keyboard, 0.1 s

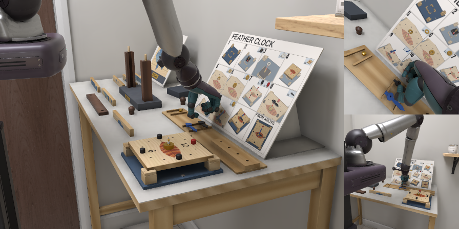R 82 378 1070, -3 100 5, 81 0 58, 14, tips 18 27 106, 17 68 108, 6 44 74, -10 41 66, -21 39 60. Base. Camera 410, -1 32 95, 100 2 0

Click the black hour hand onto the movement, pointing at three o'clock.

> f4 s1 x1
